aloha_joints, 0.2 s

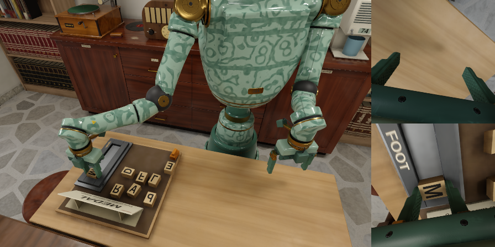R joints 32 18 67 65 124 113 99, 306 -632 47, 0 0 -100, 41 91 0, 41. L joints 22 -8 -28 90 58 -143 86, 409 45 101, 0 0 -100, 0 100 0, 110. Torso joints 419. Camera 853 -335 725, -75 7 -66, 11 99 -2
[0.389, -0.142, -0.492, 1.577, 1.019, -2.499, 1.506, 1.00, 0.553, 0.322, 1.174, 1.134, 2.169, 1.965, 1.731, 0.37, 0.419]

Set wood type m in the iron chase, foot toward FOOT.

[0.390, -0.142, -0.492, 1.576, 1.019, -2.499, 1.506, 1.00, 0.554, 0.324, 1.174, 1.129, 2.170, 1.962, 1.734, 0.50, 0.419]
